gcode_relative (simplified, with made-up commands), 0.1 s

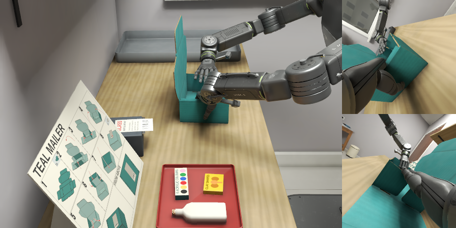R 508 -129 18, -6 48 -87, 17 87 47, 22, tips 43 89 62, 22 120 81, 3 127 88, -15 122 82, -35 105 67. L 535 119 29, 25 -14 -96, 7 99 -13, 14, tips 13 -33 102, 17 -59 105, 3 -60 104, -11 -60 102, -23 -62 92. Camera 570 1423 719, 5 -88 -46, -100 -5 -3

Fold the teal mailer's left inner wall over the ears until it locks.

T1 G91 G1 X0.0 Y-0.2 Z0.0 A0.0 B0.0 C0.0 S23.9
T1 M100 (thumb) -1.7 0.1 0.0
T2 G91 G1 X0.0 Y-0.2 Z0.0 A-0.9 B0.0 C0.0 S0.0
T2 M100 (thumb) -0.1 -1.0 0.0
T2 M100 (index) 0.0 1.2 -0.6
T2 M100 (middle) 0.0 1.6 -0.3
T2 M100 (ring) 0.0 1.3 -0.3
T2 M100 (little) 0.1 1.2 0.1
